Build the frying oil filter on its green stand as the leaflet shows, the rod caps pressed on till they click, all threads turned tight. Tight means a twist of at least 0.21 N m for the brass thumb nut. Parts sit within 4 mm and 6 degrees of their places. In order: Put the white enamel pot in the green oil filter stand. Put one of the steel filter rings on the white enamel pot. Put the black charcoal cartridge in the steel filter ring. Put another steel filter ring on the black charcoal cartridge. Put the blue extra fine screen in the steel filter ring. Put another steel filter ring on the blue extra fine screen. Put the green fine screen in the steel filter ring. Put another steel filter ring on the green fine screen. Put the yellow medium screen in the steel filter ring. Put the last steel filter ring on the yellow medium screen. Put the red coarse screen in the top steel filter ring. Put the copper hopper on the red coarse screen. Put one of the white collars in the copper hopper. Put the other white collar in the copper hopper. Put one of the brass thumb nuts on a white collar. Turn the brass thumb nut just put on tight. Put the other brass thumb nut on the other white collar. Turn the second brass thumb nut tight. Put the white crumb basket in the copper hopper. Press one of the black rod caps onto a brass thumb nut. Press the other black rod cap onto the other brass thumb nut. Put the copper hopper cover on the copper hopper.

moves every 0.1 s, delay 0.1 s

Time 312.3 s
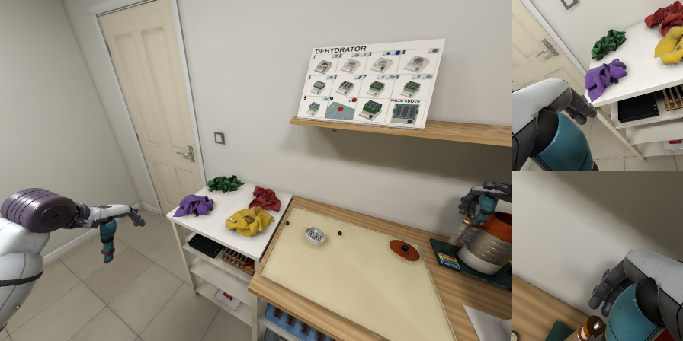C528 R708614379501600503549497587036t519527654i534584655m509584655e659589250 L392617352500600500494500400119t521514652i530370654m506370654e358625236

R489501489t503505499
R499500483t500501500
R507500482t499499500
R514501484
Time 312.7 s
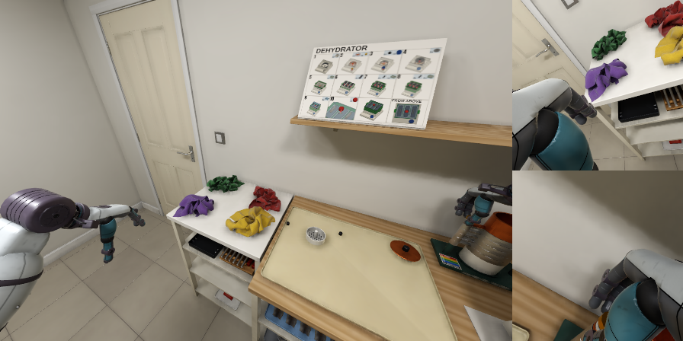C528 R705614376502600503549496587033t523533653i534584655m510589656e660590245 L392617352500600500494500400119t521514652i530370654m506370654e359625235

R518501489m499491498
R519501496m499489497
R518501501i499494499m499492497
R512501503i498493499m500499500
